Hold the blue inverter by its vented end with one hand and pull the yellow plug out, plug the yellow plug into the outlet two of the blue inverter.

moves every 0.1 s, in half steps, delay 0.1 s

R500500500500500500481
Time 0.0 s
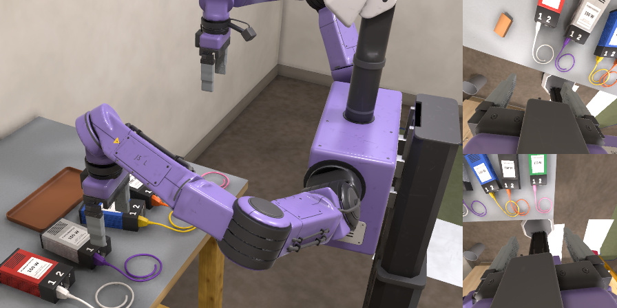C533 R498659575500600500529500596094e568612621 L451686467500600500528500596094e516642415

R498506496500500502500 L496502510
R495518486500500506500e484514513 L491504524
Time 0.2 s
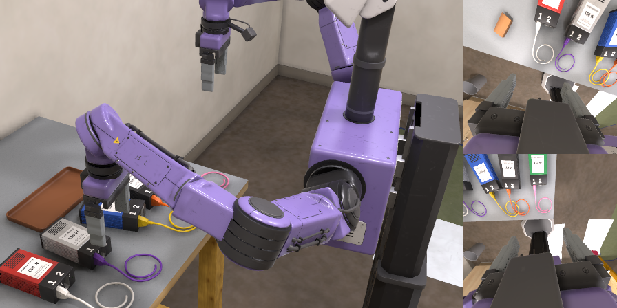C533 R498659574500600500528500596075e568612621 L451686467500600500528500596094e516642415

R489536472502498510500e477518515 L482510551500498500500
R482554459503496516500 L471518577500496500500
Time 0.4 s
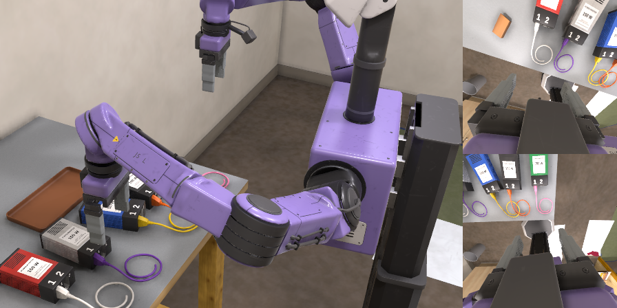C533 R498662572497600501528500596075e566614622 L450687470500600500528500596094e514641417

R476572445503496522500 L462524602500494500500
R471586433503496526500 L457528618
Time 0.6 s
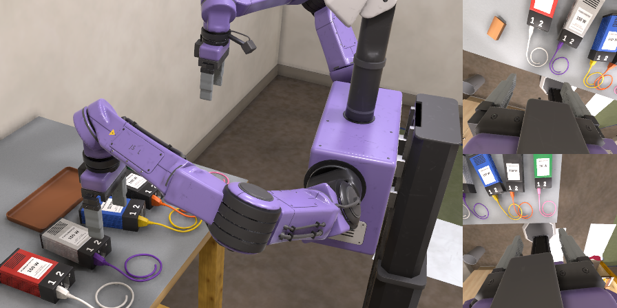C533 R496667568492600502527501596075e564615622 L447689478500600500526500596094e510638423

R469594427505496528500 L455530626500496502500e436482601
R467596425505494530500 L453532628502496502500e436494607
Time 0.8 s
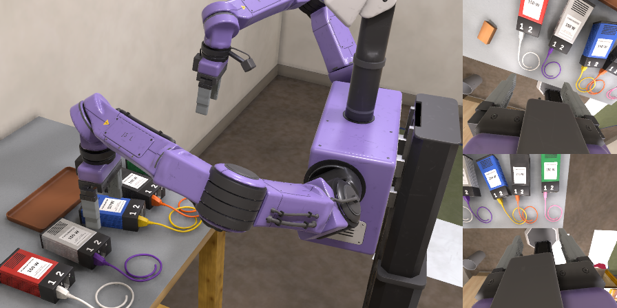C533 R493675562484599503526501597075e560616621 L443691488501600499525501597094e504635432

R465596425505494530500 L453534628502494502500e440504610
R465596423505494530500 L453538628502494502500e444510614
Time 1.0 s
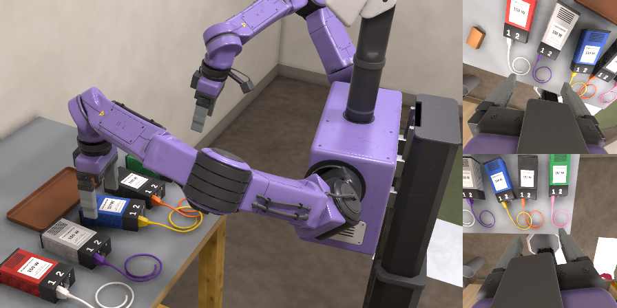C533 R490683556475597505524501597075e556617617 L439694499501600499524501597094e499635442

R463596423505494530500 L455540628502494502500e451518620
R463596425505494530500 L455544626502494502500e455530624
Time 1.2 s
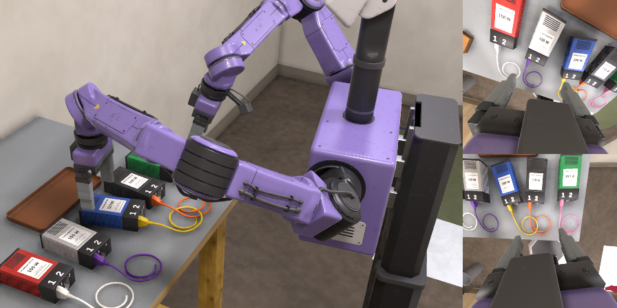C533 R487692549467594507523501597075e551617612 L435698510501600499522501598094e495636452

R461596427505494530500 L455548624502494502500e463542626
R459596430505494530500 L455554620502494502500e467554629
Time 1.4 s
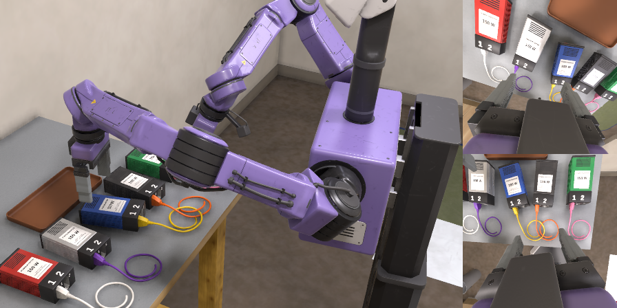C533 R483700543459591508521501598075e546618605 L431701521501600499520500598094e491640463

R457594430505494530500 L460560608e475562621
R453592434505494530500 L468564591502496502500
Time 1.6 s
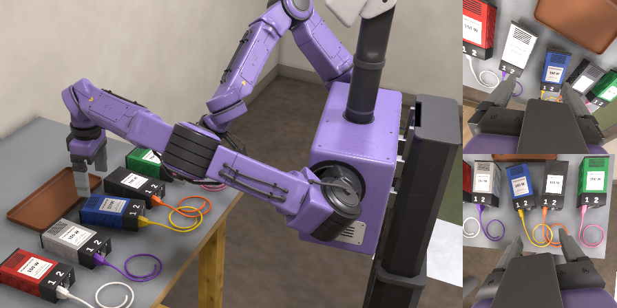C533 R480708537452587509520501598075e541620597 L427706530501600500519500598094e489645474

R454584440505496528500 L477560565500496502500
R454574452505496524500 L486550539
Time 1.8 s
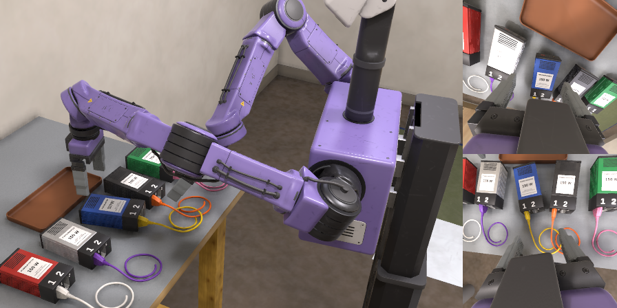C533 R476716532445583510518501598075e537623588 L425712537501600500518500598094e488650482

R461556464505496520500 L493534518
R467540477503498514500 L496518506
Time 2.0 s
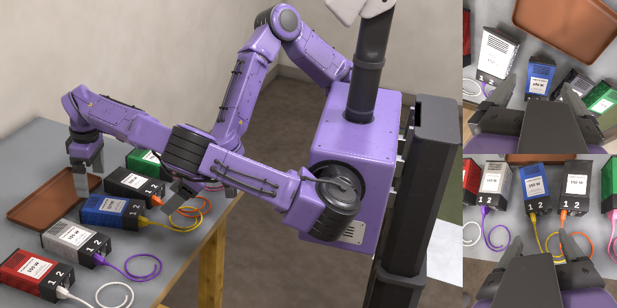C533 R472722528440579510517500599075e534626582 L424716539501600499517501599094e488653485

R477522487502498510500
R488512494
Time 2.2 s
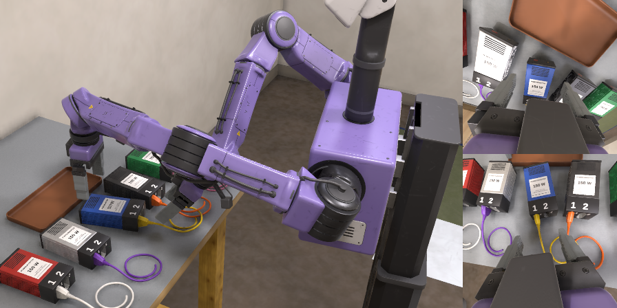C533 R470724527438578511517500599075e534627580 L424716539500600500517500599094e488653486

L500500500
hold
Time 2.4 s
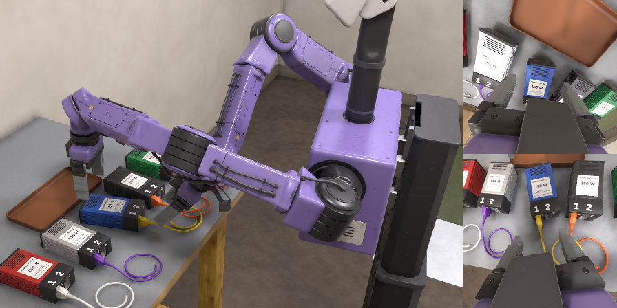C533 R469725527437577511516500599075e533629578 L424717539500600500517500599094e488654486

hold
R490512502500500500492e488514504 L500522500
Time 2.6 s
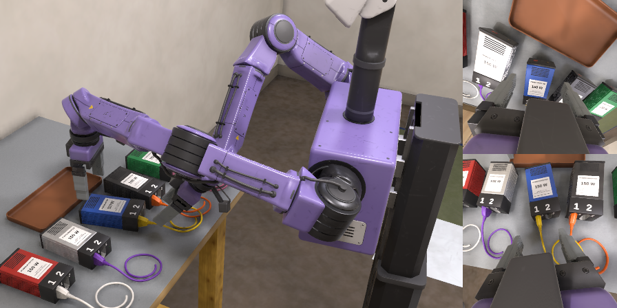C533 R469725527437577511516500599075e533629578 L424717539500600500517500599094e488654486

R480526503500500500484e476532509 L500546500
R468542503e468546507 L500572500
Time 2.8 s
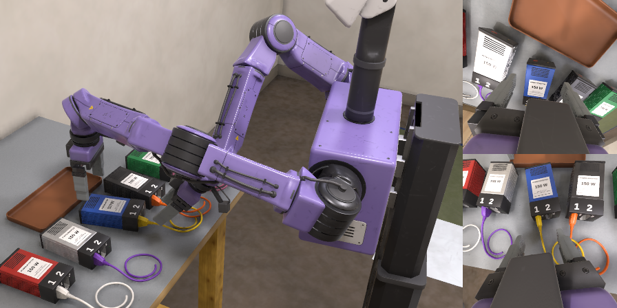C533 R468726527437577511516500599059e531631579 L424719539500600500517500599094e487655486

R462550503500500500491e466554507 L498582500
R460550506e466558511 L500584500
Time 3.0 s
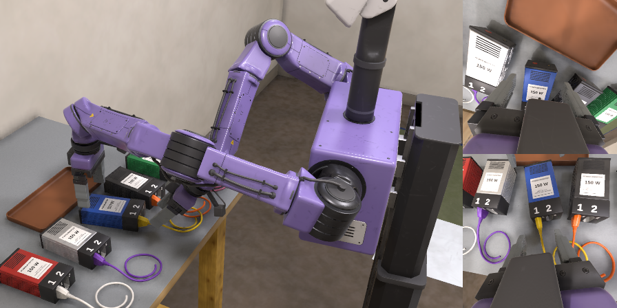C533 R464730527437577511516500599050e528635579 L424726539500600499517500599094e487658486

R464544505500500500492e469558515 L500574500
R472534505e476546513 L500556500
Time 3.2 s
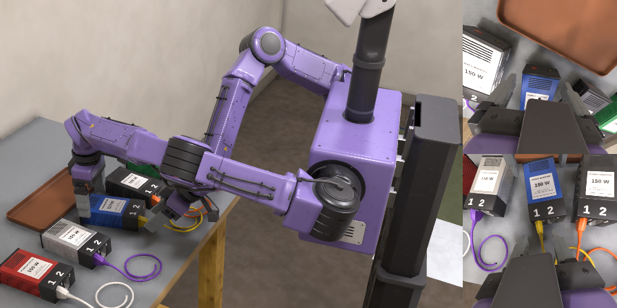C533 R462734527437577511517500599042e527638580 L424732539500600500517500599094e487659486

R480524503 L500540500
R488512502 L500522500
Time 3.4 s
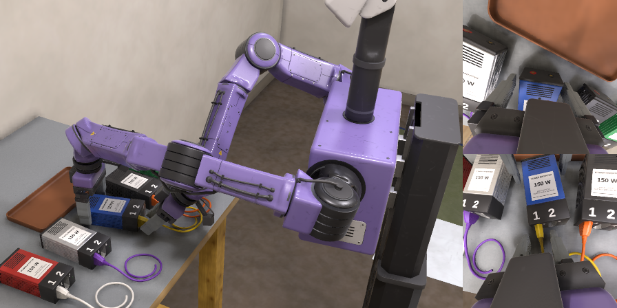C533 R459737528437577511517500599042e524644581 L424737539500600500517500599094e486663487

hold
R500500500
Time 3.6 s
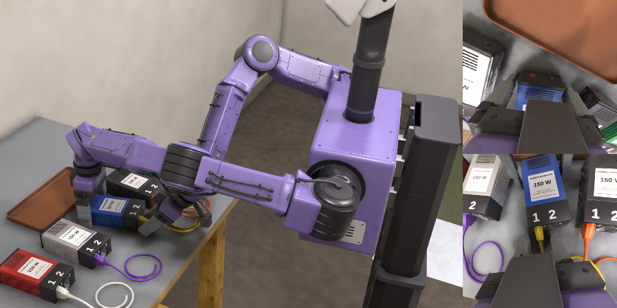C533 R458738528437577511517500599042e524644581 L424739539500600500517500599094e486664487

R502500500500500502492
R500500500
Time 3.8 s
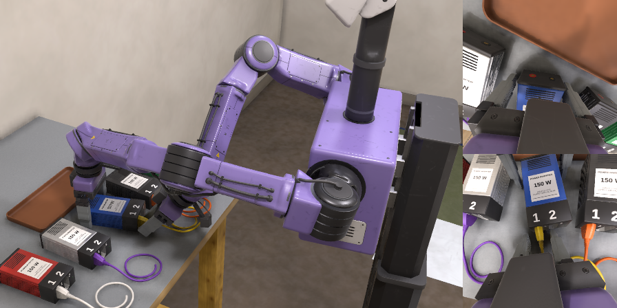C533 R458738528437577511517500599033e524644581 L424739539500600500517500599094e486664487

L500500500
hold
